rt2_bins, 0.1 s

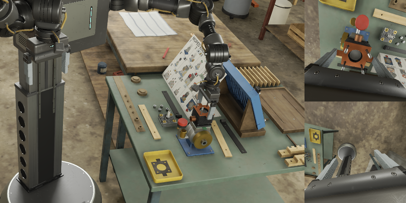R 477 -352 1391, 0 0 -100, 0 -100 0, 110. L 570 405 1012, 0 0 -100, -90 44 0, 106. Base. Camera 1392 -956 2086, -52 63 -57, 69 71 15

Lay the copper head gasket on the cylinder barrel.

0 128 128 128 128 128 128 0 128 128 128 128 128 128 0 128 128 128
